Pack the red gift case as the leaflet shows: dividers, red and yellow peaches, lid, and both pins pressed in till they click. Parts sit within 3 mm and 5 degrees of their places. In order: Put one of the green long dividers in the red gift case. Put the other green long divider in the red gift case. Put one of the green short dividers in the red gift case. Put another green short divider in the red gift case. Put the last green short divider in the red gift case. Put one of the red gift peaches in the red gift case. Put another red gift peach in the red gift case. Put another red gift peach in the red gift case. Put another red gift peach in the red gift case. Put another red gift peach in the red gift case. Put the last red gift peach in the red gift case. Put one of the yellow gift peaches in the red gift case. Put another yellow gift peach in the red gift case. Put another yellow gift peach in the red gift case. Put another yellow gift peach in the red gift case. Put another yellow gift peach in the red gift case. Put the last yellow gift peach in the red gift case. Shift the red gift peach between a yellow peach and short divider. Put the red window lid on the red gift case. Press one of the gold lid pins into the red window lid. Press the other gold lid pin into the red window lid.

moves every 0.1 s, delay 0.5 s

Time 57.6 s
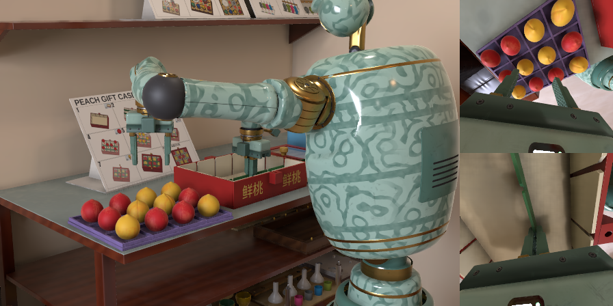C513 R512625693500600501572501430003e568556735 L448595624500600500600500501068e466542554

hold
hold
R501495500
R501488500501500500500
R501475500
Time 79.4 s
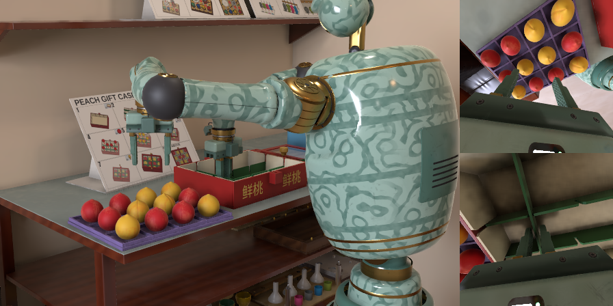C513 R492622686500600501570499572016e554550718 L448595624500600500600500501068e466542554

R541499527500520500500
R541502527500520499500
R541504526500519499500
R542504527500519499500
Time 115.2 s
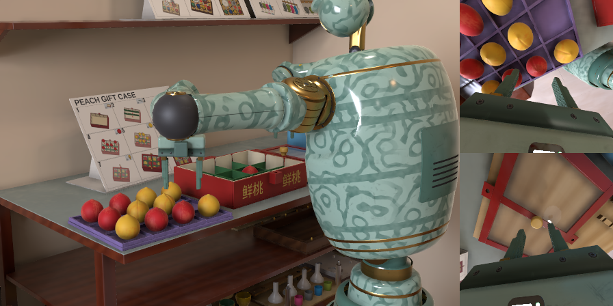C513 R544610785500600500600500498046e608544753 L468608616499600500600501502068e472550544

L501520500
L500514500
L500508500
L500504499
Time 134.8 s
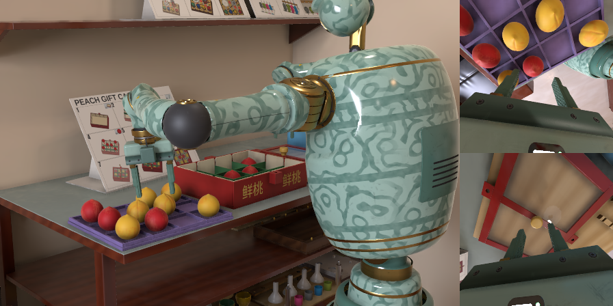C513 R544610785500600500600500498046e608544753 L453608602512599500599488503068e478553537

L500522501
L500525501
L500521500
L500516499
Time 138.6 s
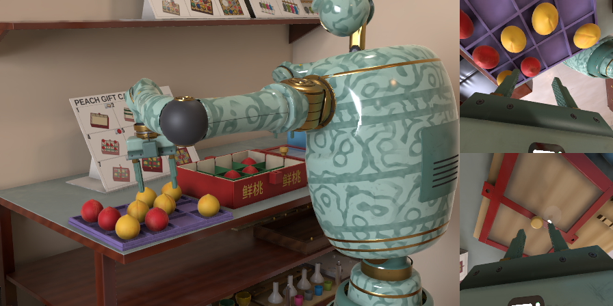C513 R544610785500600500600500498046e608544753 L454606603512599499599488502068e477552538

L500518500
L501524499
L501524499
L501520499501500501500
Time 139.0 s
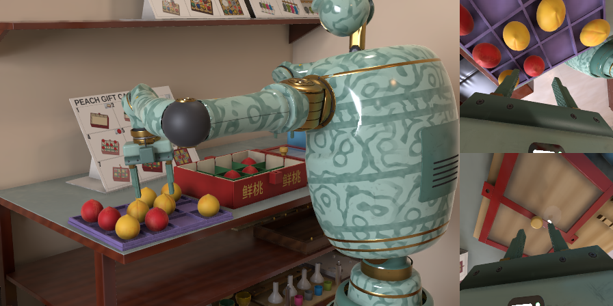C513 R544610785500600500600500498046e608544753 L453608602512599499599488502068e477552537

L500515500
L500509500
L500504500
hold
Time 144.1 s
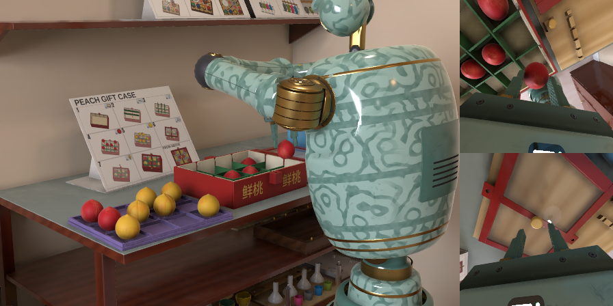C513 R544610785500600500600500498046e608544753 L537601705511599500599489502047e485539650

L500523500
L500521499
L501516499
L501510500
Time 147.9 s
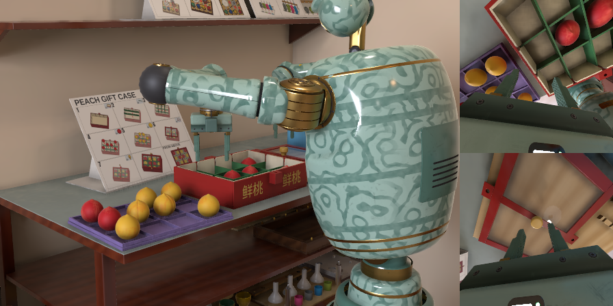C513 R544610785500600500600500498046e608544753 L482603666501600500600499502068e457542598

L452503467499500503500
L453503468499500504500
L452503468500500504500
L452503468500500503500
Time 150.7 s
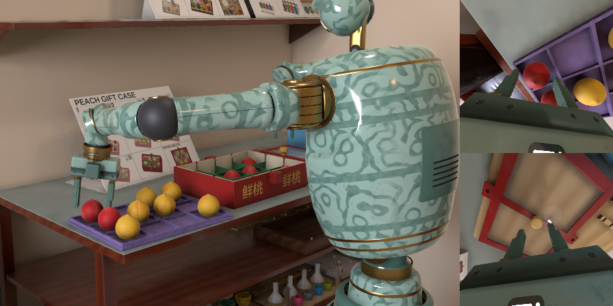C513 R544610785500600500600500498046e608544753 L412622617488599499599512502068e462554561

hold
hold
L500492500
L500481500
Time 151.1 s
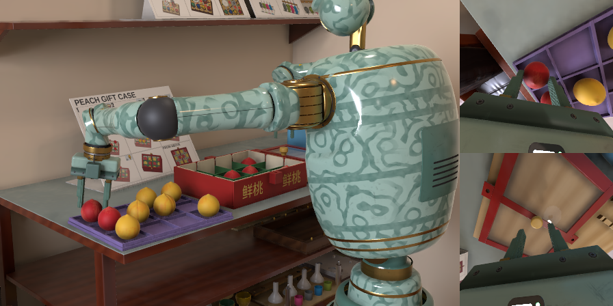C513 R544610785500600500600500498046e608544753 L412621617488599499599512502049e462554561

L501466500
L502455501
L507450507
L514454516
L525469529
L533487539
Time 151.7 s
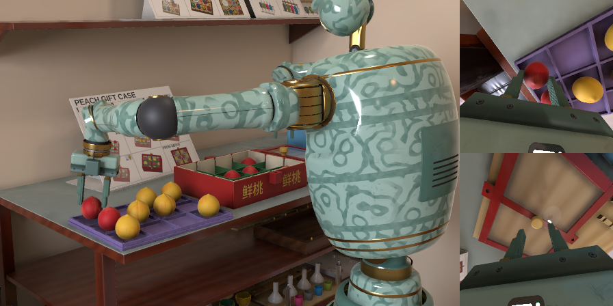C513 R544610785500600500600500498046e608544753 L412618617488599499599512502048e462554561

L538498544e492491525
L538501545
L538502545
L538502544500500499500
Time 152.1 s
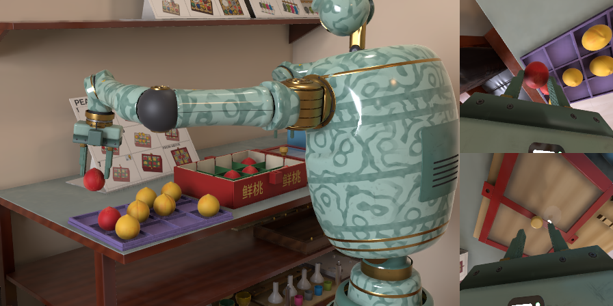C513 R544610785500600500600500498046e608544753 L415600620487599499599513502048e462549561

L538503544
L538502545
L538502545
L538502544
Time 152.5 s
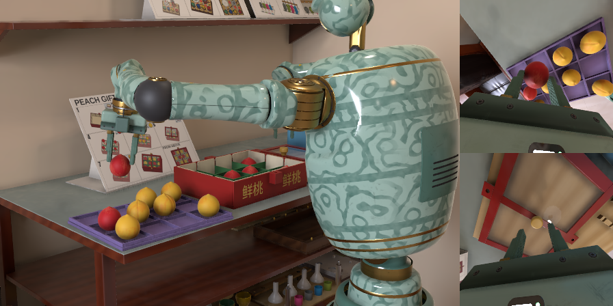C513 R544610785500600500600500498046e608544753 L427597635487599499599513502048e459546570

L538502545
L538502545
L538502544
L535502541
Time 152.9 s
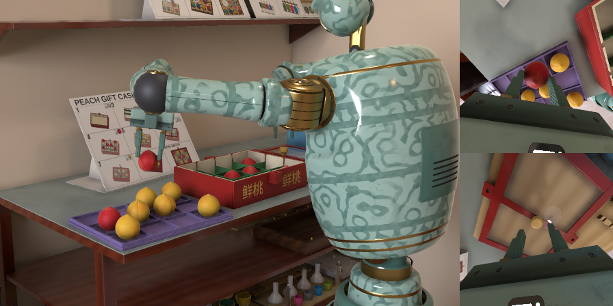C513 R544610785500600500600500498046e608544753 L444598657487599499599513502048e457544585

L527501532
L518500521
L509500510
hold
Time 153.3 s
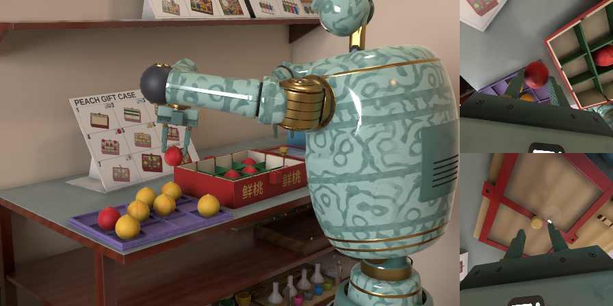C513 R544610785500600500600500498046e608544753 L459600676487599499599513502048e458542605

L500499500
hold
L501500500
L501506499
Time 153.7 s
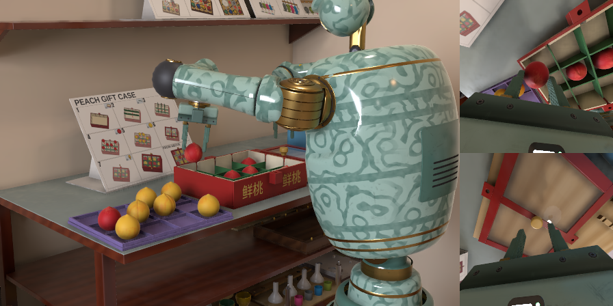C513 R544610785500600500600500498046e608544753 L471601690488599499599512502048e463541620

L501512498
L501518497
L501522498
L501524499
L500525499
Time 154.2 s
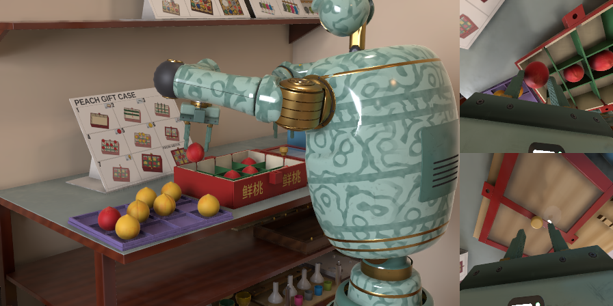C513 R544610785500600500600500498046e608544753 L471601691488599499599512502048e463541621

L500523499
L500521499
L501516500500500500500
L501511500
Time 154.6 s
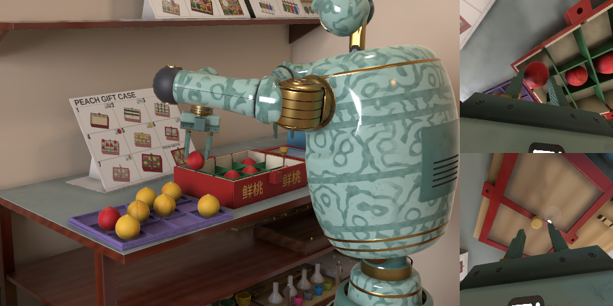C513 R544610785500600500600500498046e608544753 L471608690488599499599512502048e462545621

L500506500
L500504499
hold
hold
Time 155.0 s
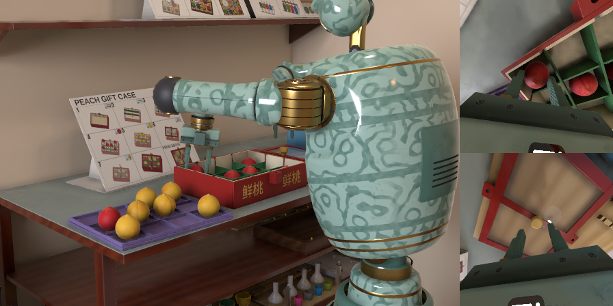C513 R544610785500600500600500498046e608544753 L471618690488599499599512502048e462551621

hold
L501500500
L500499500500500500507
hold
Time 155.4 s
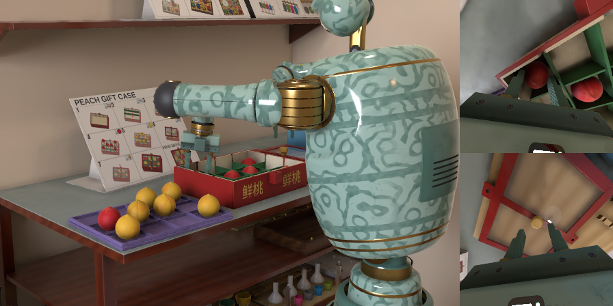C513 R544610785500600500600500498046e608544753 L471621690488599499599512502047e463553621

hold
hold
L501498499
L499491499
L497482500
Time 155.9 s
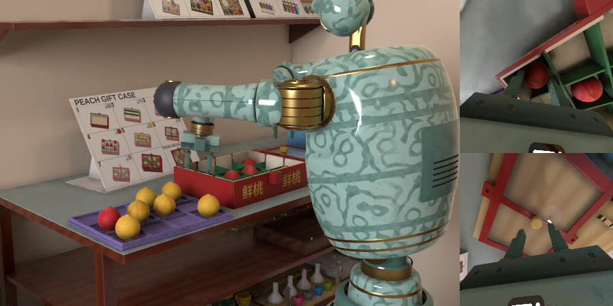C513 R544610785500600500600500498046e608544753 L471621690488599499599512502054e463553621

L498469500
L498459498500500500513
L494458488499500500500
L488465476498500499500
L482481464498500498500
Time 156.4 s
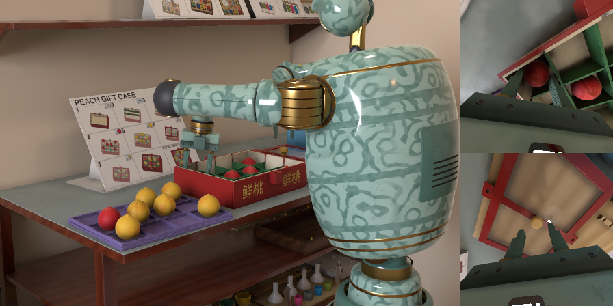C513 R544610785500600500600500498046e608544753 L471620690488599499599512502054e462553621

L478496456498500498500
L475504452498500498500
L474505452498500498500
L475505452497499498500
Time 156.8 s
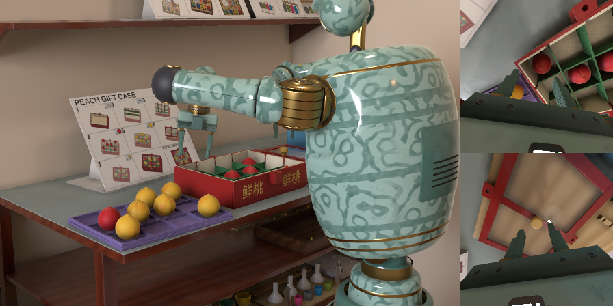C513 R544610785500600500600500498046e608544753 L469604687488599499599512502067e462544619

L475505451497499498500
L475505452498500498500
L474505452498500498500
L475505452497500498500
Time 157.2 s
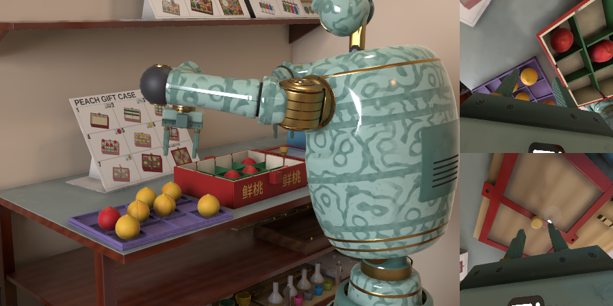C513 R544610785500600500600500498046e608544753 L461601672490599497600510502067e458542602

L475504452
L475504452498500499500
L475504452498499499500
L475504453497499498500
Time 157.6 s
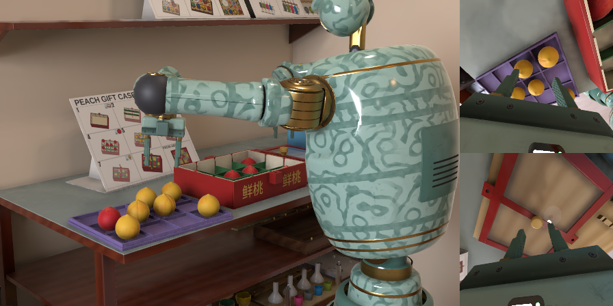C513 R544610785500600500600500498046e608544753 L451603652493600494600507502067e457545583

L475504454
L476504455498500499500
L478504457498500499500
L483503467
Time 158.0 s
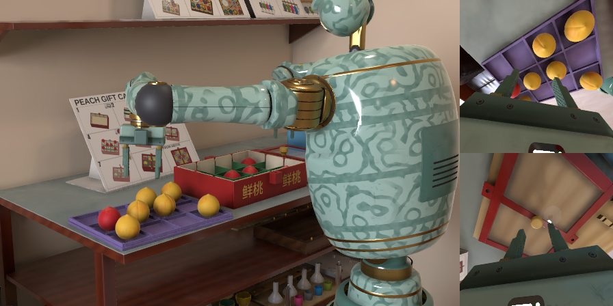C513 R544610785500600500600500498046e608544753 L439605630496600492600504502067e460548567

L488502478
L494500490499500500500
hold
hold
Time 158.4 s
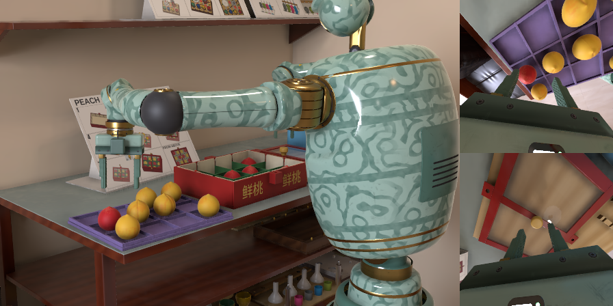C513 R544610785500600500600500498046e608544753 L429607611499599489600501502067e465550555

L501500500
L501501500
L501509499
L501518500
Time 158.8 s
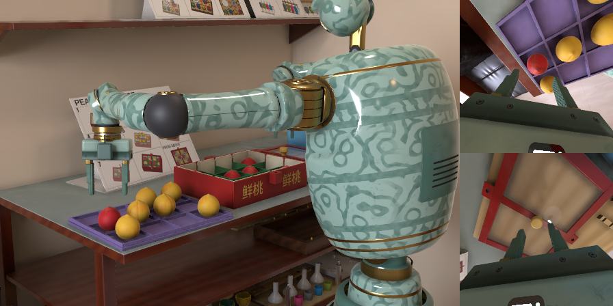C513 R544610785500600500600500498046e608544753 L425608602500599487600500502067e467551551

L501524499
L501524500
L501520500
L501515500
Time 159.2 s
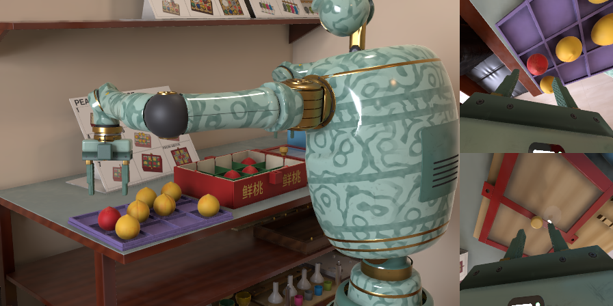C513 R544610785500600500600500498046e608544753 L425609603500599487600501502067e467551551

L501509500
L500504500
hold
hold
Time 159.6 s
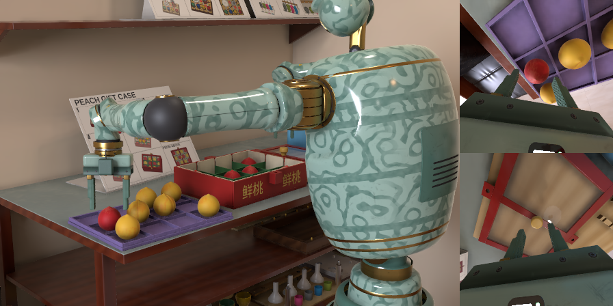C513 R544610785500600500600500498046e608544753 L425618602500599487600500502067e467553551

L501499499500500500478
hold
hold
hold
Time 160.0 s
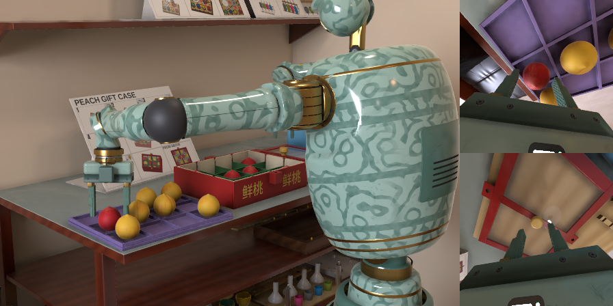C513 R544610785500600500600500498046e608544753 L425622603500599487600501502067e467554552

hold
hold
L500492500
L501482500
L501467500
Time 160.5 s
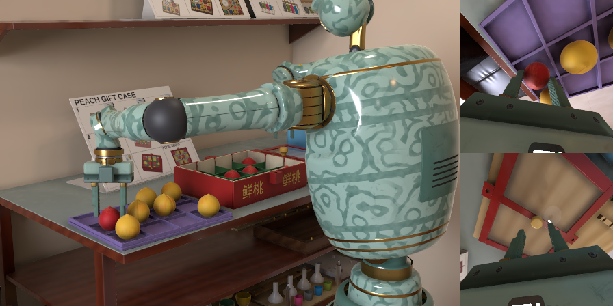C513 R544610785500600500600500498046e608544753 L425622602500599487600500502050e467554552

L502455500
L508450506
L518454513e497487504
L531470524
L541486533
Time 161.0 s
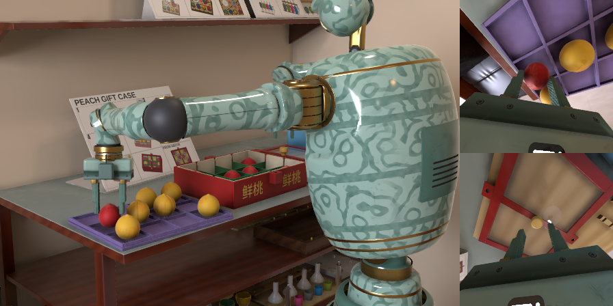C513 R544610785500600500600500498046e608544753 L426619603500599487600501502048e467553551

L546498537
L547502538
L548503538
L548503538
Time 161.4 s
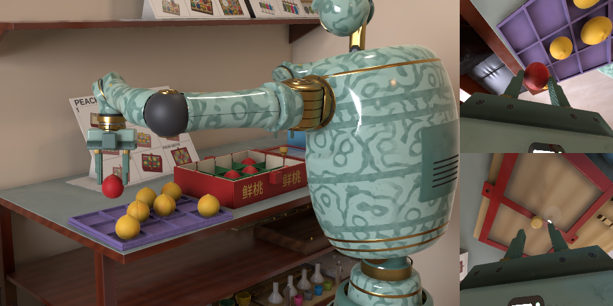C513 R544610785500600500600500498046e608544753 L429600605499599487600501502048e467549551

L547503538
L547503538
L548502538
L548502538500500499500e493488549
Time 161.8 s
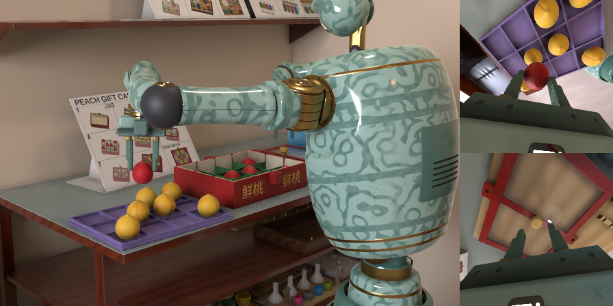C513 R544610785500600500600500498046e608544753 L446597620499599487600502502048e464547557

L547503537
L547503537
L547502537
L545502536
